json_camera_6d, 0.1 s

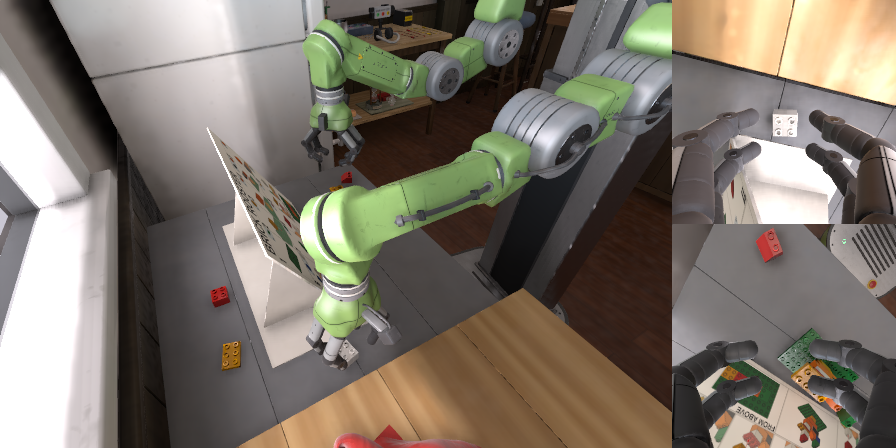R -5 -155 809, 5 75 66, 92 23 -32, 42, tips 18 -29 131, 18 29 131, -18 29 130, -18 -29 131. L 22 190 530, 6 74 66, -77 45 -45, 46, tips 18 31 147, 18 -31 146, -18 -31 146, -18 30 146. Base. Camera 559, -5 -75 -66
{"right": {"position": [-0.005, -0.155, 0.809], "rotation": [0.391, -0.624, 0.676, 0.919, 0.225, -0.324], "gripper": 0.042, "thumb": [0.018, -0.029, 0.131], "index": [0.018, 0.029, 0.131], "middle": [-0.018, 0.029, 0.130], "ring": [-0.018, -0.029, 0.131]}, "left": {"position": [0.022, 0.190, 0.530], "rotation": [0.634, 0.488, -0.600, -0.771, 0.455, -0.446], "gripper": 0.046, "thumb": [0.018, 0.031, 0.147], "index": [0.018, -0.031, 0.146], "middle": [-0.018, -0.031, 0.146], "ring": [-0.018, 0.030, 0.146]}, "base": [0.000, 0.000, 0.000]}

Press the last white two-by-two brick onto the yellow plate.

{"right": {"position": [-0.005, -0.155, 0.809], "rotation": [0.391, -0.624, 0.676, 0.919, 0.225, -0.324], "gripper": 0.042, "thumb": [0.018, -0.029, 0.131], "index": [0.018, 0.029, 0.130], "middle": [-0.018, 0.029, 0.130], "ring": [-0.018, -0.029, 0.130]}, "left": {"position": [0.022, 0.195, 0.536], "rotation": [0.634, 0.488, -0.600, -0.771, 0.454, -0.447], "gripper": 0.046, "thumb": [0.018, 0.031, 0.147], "index": [0.018, -0.031, 0.146], "middle": [-0.018, -0.030, 0.147], "ring": [-0.018, 0.030, 0.147]}, "base": [0.000, 0.000, 0.000]}
